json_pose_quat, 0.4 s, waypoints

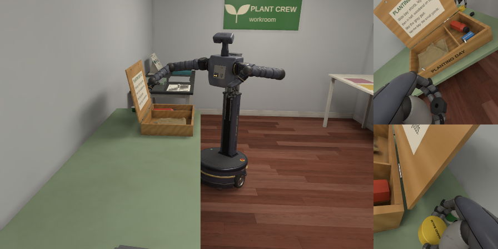R 632 -409 872, 6 20 -98, 100 -1 6, 50, tips 15 15 124, 24 79 125, 6 80 125, -10 43 56, -22 42 51. L 441 351 1042, 0 0 -100, -71 70 0, 26, tips 14 -26 124, 23 -66 125, 6 -67 125, -10 -43 56, -22 -42 51. Base. Camera 2333 1562 1588, -71 -62 -33, -66 75 2
{"right": {"position": [0.632, -0.409, 0.872], "rotation": [0.052, -0.704, -0.702, -0.094], "gripper": 0.050, "thumb": [0.015, 0.015, 0.124], "index": [0.024, 0.079, 0.125], "middle": [0.006, 0.080, 0.125], "ring": [-0.010, 0.043, 0.056], "little": [-0.022, 0.042, 0.051]}, "left": {"position": [0.441, 0.351, 1.042], "rotation": [0.000, -0.387, 0.922, -0.001], "gripper": 0.026, "thumb": [0.014, -0.026, 0.124], "index": [0.023, -0.066, 0.125], "middle": [0.006, -0.067, 0.125], "ring": [-0.010, -0.043, 0.056], "little": [-0.022, -0.042, 0.051]}, "base": [0.000, 0.000, 0.000]}

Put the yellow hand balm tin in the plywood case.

{"right": {"position": [0.605, -0.417, 0.892], "rotation": [0.054, -0.704, -0.702, -0.093], "gripper": 0.035, "thumb": [0.016, 0.032, 0.121], "index": [0.023, 0.071, 0.124], "middle": [0.006, 0.071, 0.123], "little": [-0.021, 0.042, 0.051]}, "left": {"gripper": 0.011, "thumb": [0.014, -0.046, 0.118], "index": [0.023, -0.058, 0.123], "middle": [0.006, -0.055, 0.120], "ring": [-0.010, -0.043, 0.055], "little": [-0.021, -0.041, 0.051]}, "base": [0.000, 0.000, 0.001]}
